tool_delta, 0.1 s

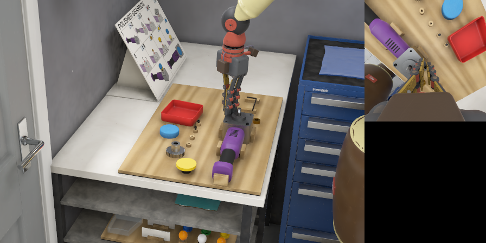R 165 847 1664, -1 100 0, -62 -1 79, 6. Base. Camera 943, 1 48 88, 100 -2 0

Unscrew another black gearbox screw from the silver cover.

R500500501501500500515
